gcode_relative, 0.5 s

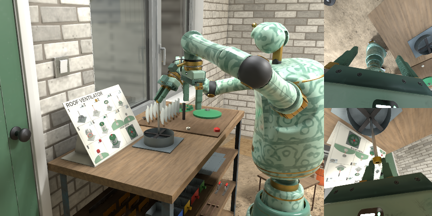R 603 -76 230, 48 47 -75, -70 71 0, 22. L 422 260 314, 0 0 -100, 43 -90 0, 110. Base. Camera 358 1395 621, 15 -95 -28, -99 -15 0

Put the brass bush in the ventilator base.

T1 G91 G1 X0.3 Y0.6 Z-9.2 A0.0 B0.0 C0.0 S0.0
